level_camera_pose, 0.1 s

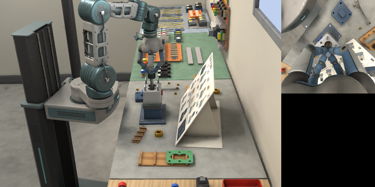R 15 682 1625, -1 100 0, 100 1 -6, 13, tips 0 -15 156, 16 0 156, 0 16 156, -16 0 157. Base. Camera 1713, -2 44 90, 100 5 0
R504671656499600500600501494013t500500500i500500500m500500500r500500500 B500500500

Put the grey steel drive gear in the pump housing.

R504670656499600500600501494000t500509495i484500491m500484491r516500491
